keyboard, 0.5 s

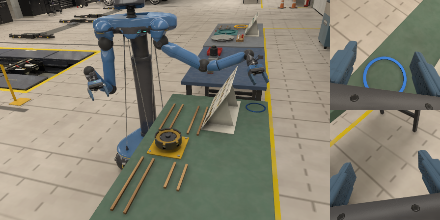R -483 716 1516, 42 57 -71, -86 -1 -51, 94. L 584 669 1502, 19 57 -80, -97 0 -23, 80. Base. Camera 848, -3 49 87, 100 6 0

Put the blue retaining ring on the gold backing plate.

L> a31 f85 w16 q5
